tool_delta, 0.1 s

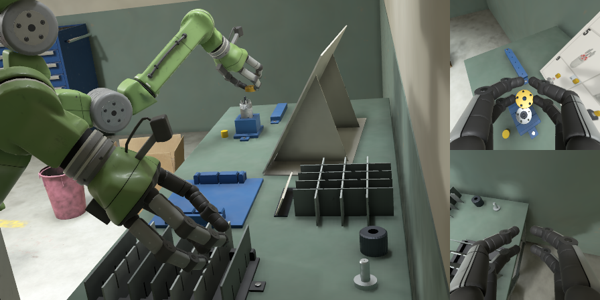R -57 301 572, 71 71 -2, -2 0 -100, 17, tips 18 -16 146, 18 17 146, -18 17 146, -18 -17 146. L 36 324 1528, 49 71 51, 72 0 -70, 6, tips 18 13 143, 18 -9 142, -18 -22 146, -18 21 146. Base. Camera 469, -4 32 95, 99 12 0

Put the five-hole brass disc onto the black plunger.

R500500500500500500501t500500500i500500500m500500500r500500500 L484500487500501501499t500500500i500500500m500515495r500485495 B500500500
